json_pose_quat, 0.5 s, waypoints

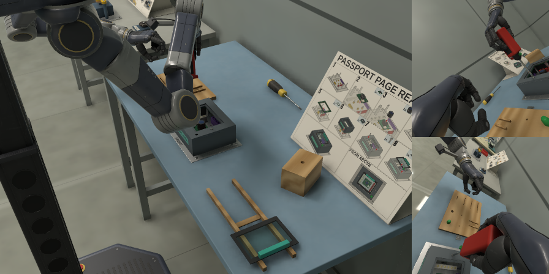R 426 83 233, 2 1 -100, 29 96 2, 36, tips 14 20 124, 21 70 126, 4 72 126, -13 60 120, -28 65 109. L 422 311 152, 47 -47 -74, -53 52 -67, 7, tips 18 -31 106, 18 -63 108, 6 -43 74, -10 -41 66, -21 -39 60. Base. Camera -27 -1079 845, 32 74 -59, 90 -43 -6
{"right": {"position": [0.426, 0.083, 0.233], "rotation": [0.009, 0.146, 0.989, 0.007], "gripper": 0.036, "thumb": [0.014, 0.020, 0.124], "index": [0.021, 0.070, 0.126], "middle": [0.004, 0.072, 0.126], "ring": [-0.013, 0.060, 0.120], "little": [-0.028, 0.065, 0.109]}, "left": {"position": [0.422, 0.311, 0.152], "rotation": [0.136, -0.358, 0.862, -0.332], "gripper": 0.007, "thumb": [0.018, -0.031, 0.106], "index": [0.018, -0.063, 0.108], "middle": [0.006, -0.043, 0.074], "ring": [-0.010, -0.041, 0.066], "little": [-0.021, -0.039, 0.060]}, "base": [0.000, 0.000, 0.000]}

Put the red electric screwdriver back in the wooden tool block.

{"right": {"position": [0.424, 0.084, 0.248], "rotation": [0.009, 0.144, 0.990, 0.007], "gripper": 0.021, "thumb": [0.029, 0.061, 0.108], "index": [0.020, 0.047, 0.119], "middle": [0.005, 0.058, 0.122], "ring": [-0.012, 0.058, 0.119]}, "left": {"position": [0.423, 0.312, 0.151], "thumb": [0.018, -0.032, 0.106], "middle": [0.006, -0.044, 0.074], "ring": [-0.010, -0.041, 0.065]}}
